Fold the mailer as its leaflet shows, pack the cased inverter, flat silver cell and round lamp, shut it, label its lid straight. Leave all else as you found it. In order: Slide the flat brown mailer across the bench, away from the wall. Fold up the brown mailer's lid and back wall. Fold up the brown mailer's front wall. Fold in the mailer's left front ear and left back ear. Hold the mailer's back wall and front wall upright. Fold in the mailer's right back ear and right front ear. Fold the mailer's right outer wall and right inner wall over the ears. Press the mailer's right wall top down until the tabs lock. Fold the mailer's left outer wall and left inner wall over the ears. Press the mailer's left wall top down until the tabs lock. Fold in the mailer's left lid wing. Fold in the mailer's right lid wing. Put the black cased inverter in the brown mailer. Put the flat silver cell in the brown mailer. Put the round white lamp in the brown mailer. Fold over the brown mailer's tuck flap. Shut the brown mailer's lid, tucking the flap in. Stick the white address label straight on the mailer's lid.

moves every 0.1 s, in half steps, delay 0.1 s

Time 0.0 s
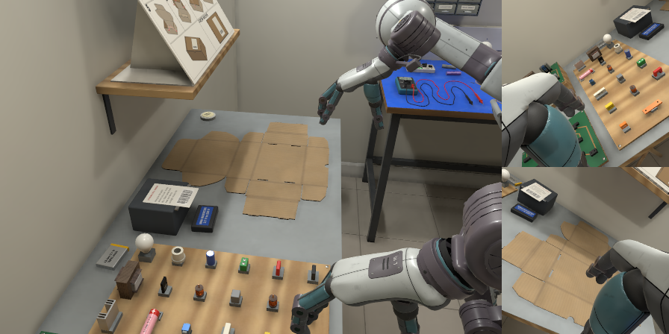C534 R565624491500600500403500526119t521486652i530630654m506630655e622583596 L536626336500600500596500474119t521513652i530370654m506370654e635649293

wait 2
R500502500 L500502500
Re500496500 Le502498501
hold
Re503492499 Le506494501
Re502492501 Le508494502
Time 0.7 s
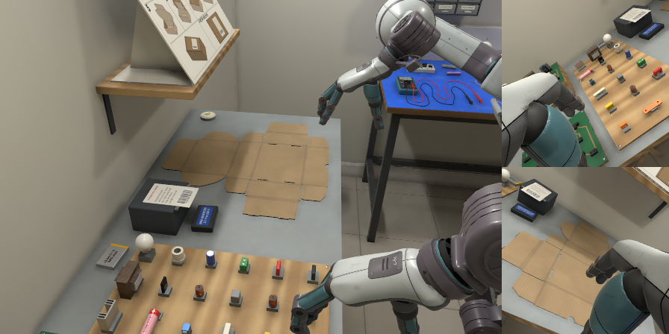C534 R565625491500600500403500526119t521486652i530630654m506630655e622583596 L536626336500600500596500474119t521513652i530370654m506370654e636649293

Re504488500 Le511492502
Re504488500 Le511494502
R500502500e504486500 Le510492503
Re504484500 Le511490505
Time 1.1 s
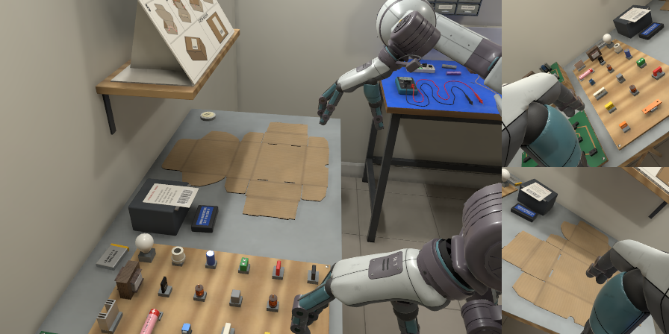C534 R565625491500600500403500526119t521486652i530630654m506630655e622581596 L536627336500600500596500474119t521513652i530370654m506370654e638648294

Re504484500 Le514488504
Re504482500 Le514490504
Re504482500 Le514488504
R500502500e504480500 Le515488507
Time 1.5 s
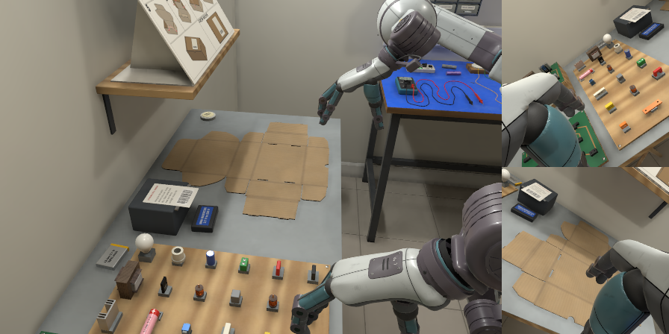C534 R565625491500600500403500526119t521486652i530630654m506630655e623577596 L536627336500600500596500474119t521513652i530370654m506370654e640645295

Re504480500 Le515486507
Re504480500 L500502500e516486508
Re504478500 Le516486508
Re504476500 Le516484508
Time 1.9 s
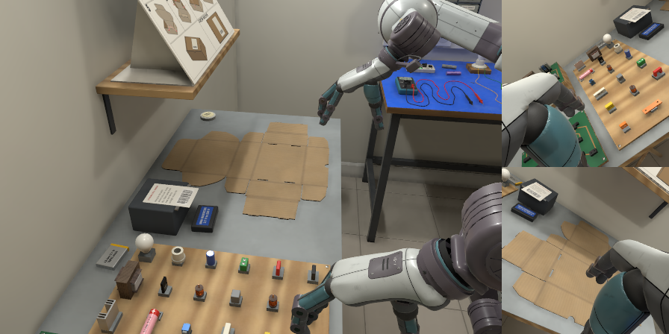C534 R565625491500600500403500526119t521486652i530630654m506630655e624572596 L536627336500600500596500474119t521513652i530370654m506370654e644642296

Re504478500 Le516484508
Re504478500 Le516484508
Re503478499 Le515486509
Re503480499 Le515486509
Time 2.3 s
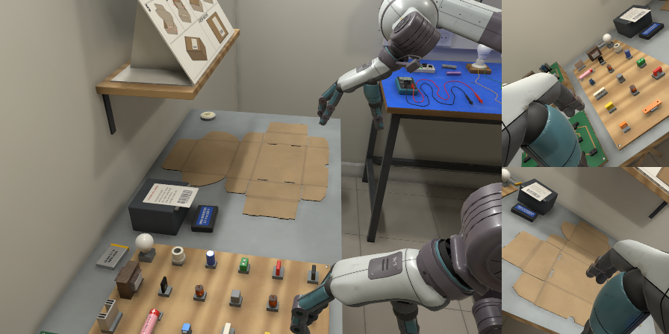C534 R565625491500600500403500526119t521486652i530630654m506630655e625568595 L536627336500600500596500474119t521513652i530370654m506370654e647639297

R502502501e503480499 Le515484509
Re503478499 Le515484509
Re503478499 L502500501e515484509
R500500500e501478498 Le515484509
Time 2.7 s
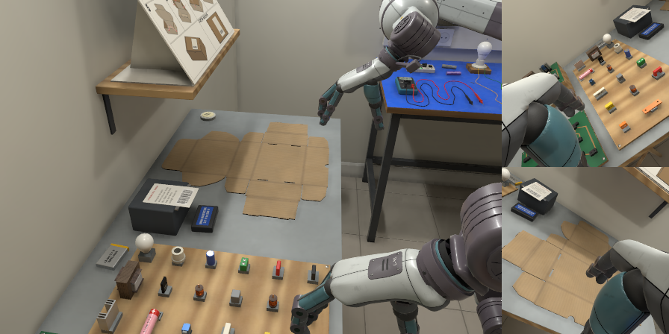C534 R565625491500600500403500526119t521486652i530630654m506630655e626564595 L536627336500600500596500474119t521513652i530370654m506370654e650636299

Re502480497 Le515482509
Re502478497 Le514482511
Re502476497 Le514482511
Re502476497 Le514482511
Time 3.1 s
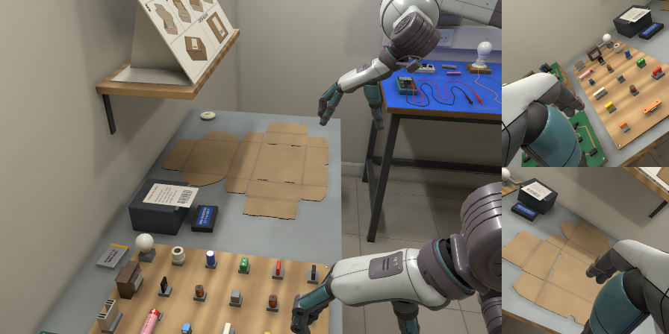C534 R565625491500600500403500526119t521486652i530630654m506630655e626559595 L536627336500600500596500474119t521513652i530370654m506370654e653632301

Re502476497 Le514480511
R501500498e503476495 Le516480512
Re503474495 Le516478512
Re506472494 Le515478514
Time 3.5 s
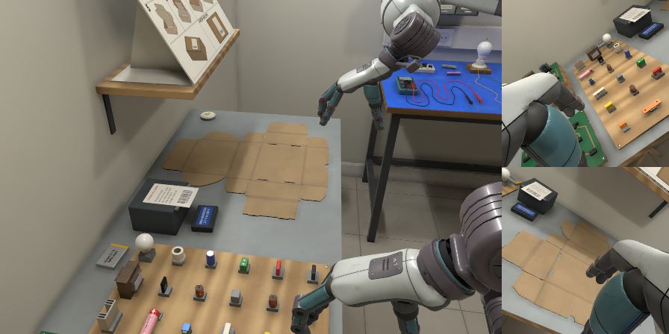C534 R565625491500600500403500526119t521486652i530630654m506630655e626554594 L536627336500600500596500474119t521513652i530370654m506370654e656628304

Re506470494 Le515478514
Re507470492 Le515478514
R502500501e507470492 L500500500e515476514
Re507470492 Le513476513
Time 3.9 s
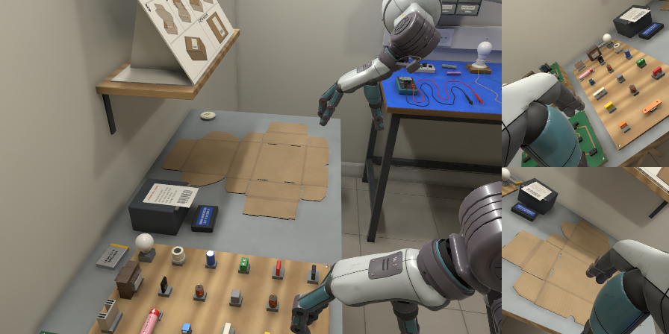C534 R565625491500600500403500526119t521486652i530630654m506630655e627548592 L536627336500600500596500474119t521513652i530370654m506370654e659624306

Re507474492 Le512480512
Re507478492 Le510484511
Re506480494 L500498500e508486510
R500496500e506480494 L500496500e506486509
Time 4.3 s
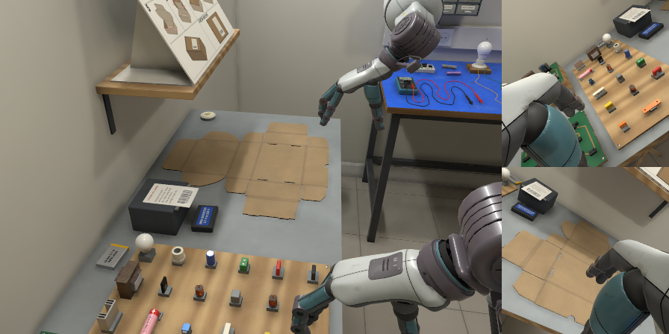C534 R566625491500600500403500526119t521486652i530630654m506630655e629543591 L536627336500600500596500474119t521513652i530370654m506370654e662620309

Re506484494 Le506488506
L500496500
R500498500e505490496 Le502492504
Re504490498
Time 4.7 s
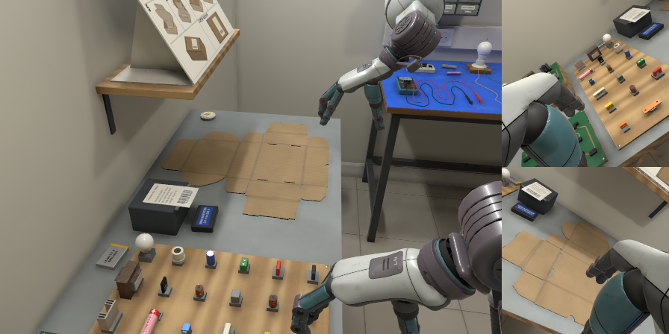C534 R566625491500600500403500526119t521486652i530630654m506630655e630539590 L536627336500600500596500474119t521513652i530370654m506370654e663617310

R497490501 L497492501
hold
R500498500
hold
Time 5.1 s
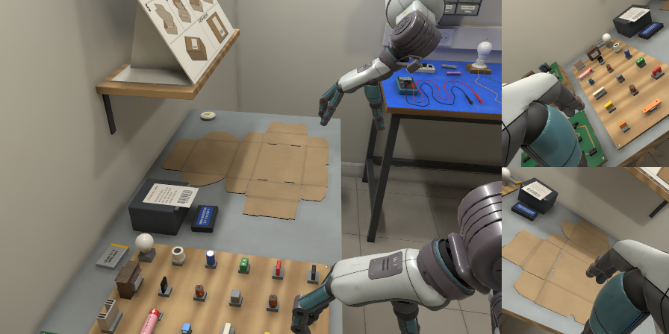C534 R566625491500600500403500526119t521486652i530630654m506630655e630538589 L536627336500600500596500474119t521513652i530370654m506370654e663617311

hold
hold
B502497502
B506491505
B510483509
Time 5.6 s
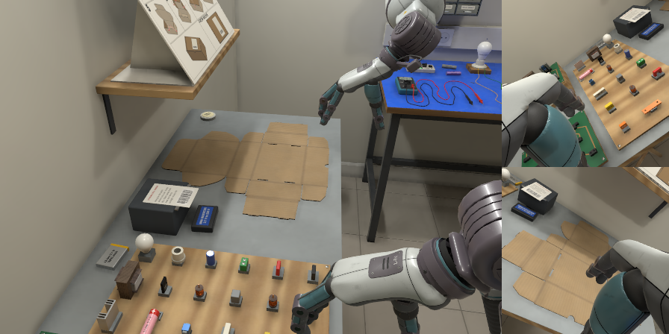C534 R565625491500600500403500526119t521486652i530630654m506630655e630538589 L536627336500600500597500474119t521513652i530370654m506370654e663616311

B515476512
B519470514
B521467516
B521466517
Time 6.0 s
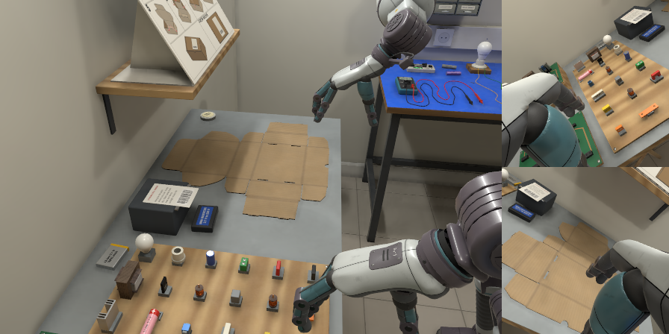C534 R561624497500600500403500523119t521486652i530630654m506630655e622538597 L537626341500600500597500477119t521513652i530370654m506370654e664617320

B521468517
B519471516
B516475513
B511481510
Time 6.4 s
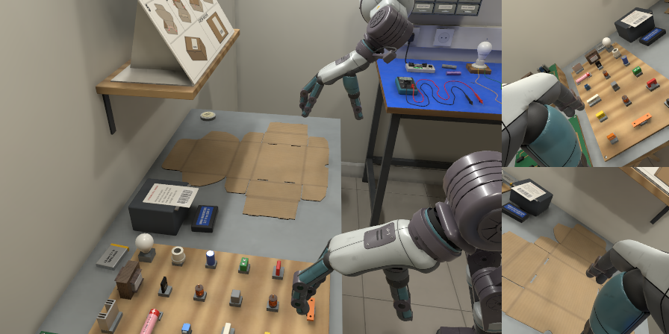C534 R554625505500600500402500518119t521486652i530630654m506630655e610538608 L537626348500600500598500482119t521513652i530370654m506370654e666616333

B507489506
hold
hold
hold
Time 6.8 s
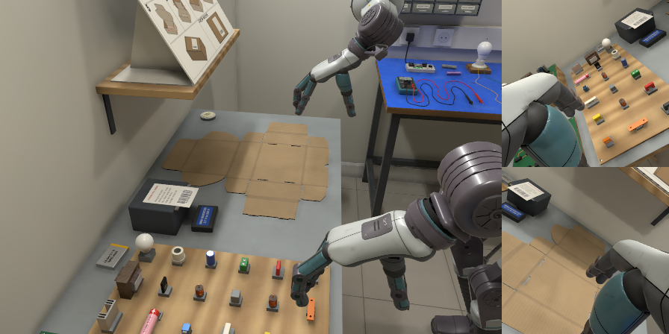C534 R551625509500600500401500516119t521486652i530630654m506630655e605538612 L537626351500600500599500484119t521513652i530370654m506370654e666616338

hold
hold
hold
hold
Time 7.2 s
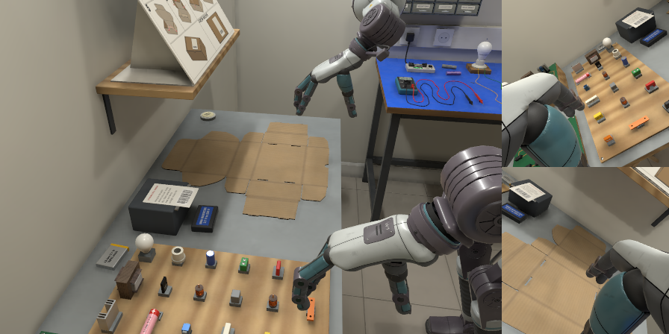C534 R551624507500600500401500516119t521486652i530630654m506630655e605538611 L537626350500600500599500484119t521513652i530370654m506370654e666616338

hold
hold
hold
hold
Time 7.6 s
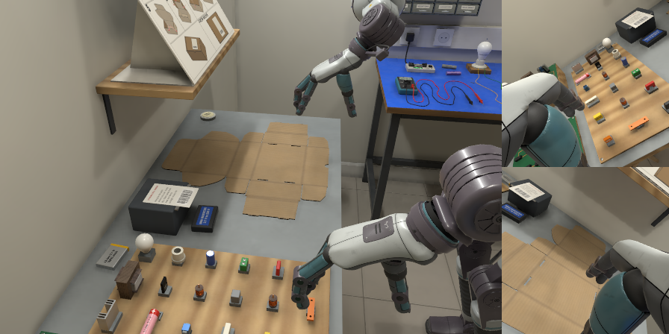C534 R551624508500600500401500516119t521486652i530630654m506630655e605538612 L537626351500600500599500484119t521513652i530370654m506370654e666616338

hold
R499500497500498500500
R500502493501494498500e500510500
R500502488500492496500e502518501
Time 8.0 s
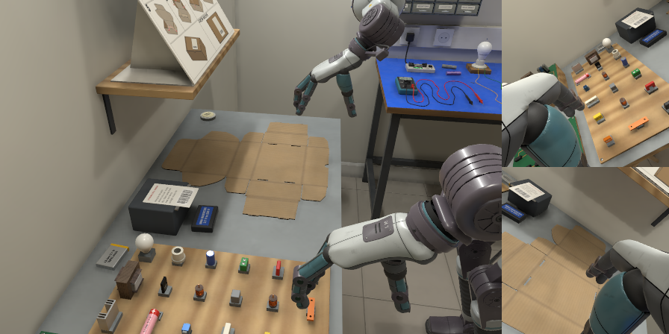C534 R551624508500600500401500516119t521486652i530630654m506630655e605538612 L537626351500600500599500484119t521513652i530370654m506370654e666616338

R500502488500490496500e502524501
R499502486500486496500e503526502
R500506481500484496500e502532504
R498502480500480496500e503536502
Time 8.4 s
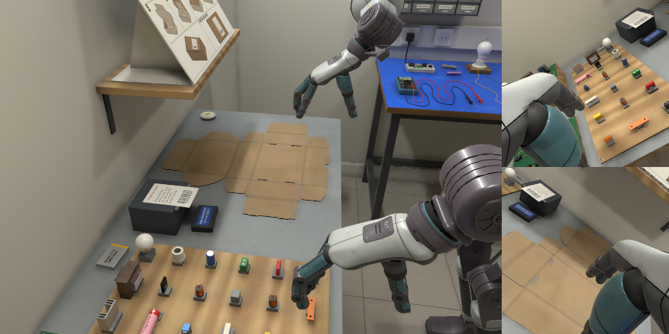C534 R551625505503600501400503508119t521486652i530630654m506630655e606543612 L537627351500600500599500484119t521513652i530370654m506370654e666616338

R499504478499478495500e507544504
R496502479499476495500e510548503
R495500478499474495500e511550502
R494502480499472495500e512556503
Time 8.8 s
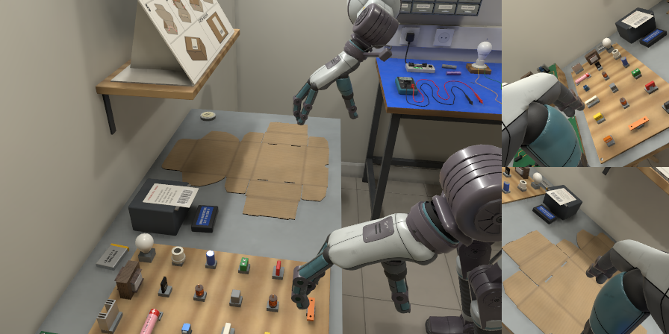C534 R551626501507600502400507493119t521486652i530630654m506630655e607551612 L537626351500600500599500484119t521513652i530370654m506370654e666616338

R490502482498470496500e516560505
R488502486498468499500e518564504
R487498490497466501500e523564505
R485500493496466502500e527566505
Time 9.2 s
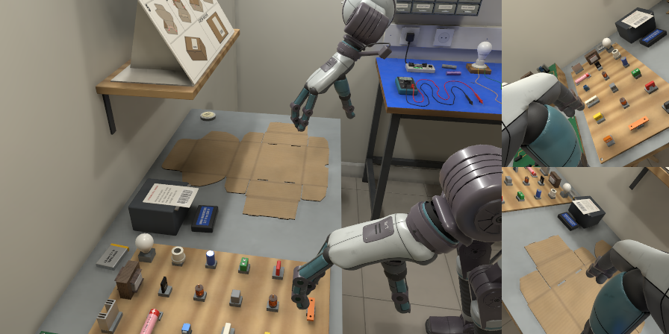C534 R549626497509600503405509472119t521486652i530630654m506630655e609562612 L537626351500600500599500484119t521513652i530370654m506370654e666616338

R481500500495466504500e530568504
R478502505496468507500e533570504
R476504513495468509500e536570503
R474504519495468511500e540568503
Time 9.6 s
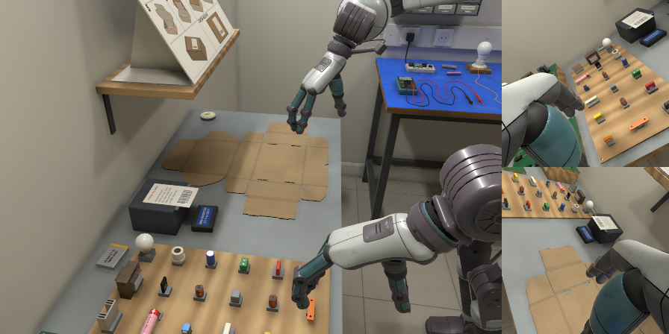C534 R545625497506600502414506449119t521486652i530630654m506630655e615576613 L537626351500600500599500484119t521513652i530370654m506370654e666616338

R472506527497468512500e543568503
R472508534498470515500e546566502
R470512542497472517500e547564503
R468514549497474520500e550562502
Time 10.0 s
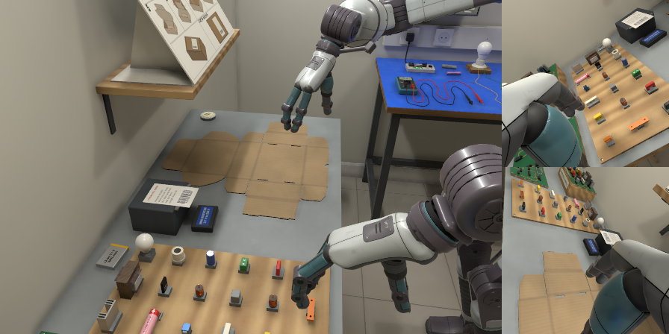C534 R539626502497600500428498431119t521486652i530630654m506630655e623590613 L537626351500600500599500484119t521513652i530370654m506370654e666616338

R467516557499478521500e553558502
R471518564501480522500e554554500
R473522568503482523500e554552500
R475524572504482521500e554550500
